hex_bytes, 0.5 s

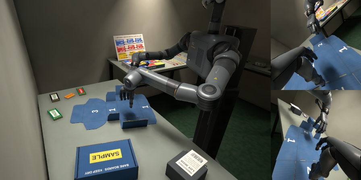R -6 532 1108, -7 98 -17, -32 -18 -93, 28, tips 17 16 108, 27 77 109, 6 44 75, -13 40 67. L -26 527 860, 0 100 3, 34 3 -94, 69, tips 17 -3 126, 27 -89 125, 6 -89 125, -16 -88 121. Base. Camera 644, 1 46 89, 100 -3 0

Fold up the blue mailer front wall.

AB082A86983D736CFDB5980080080080080080080080080080080080083741494779C8037EB79280A76E8017F68877FA80085B7FA800824800800800800
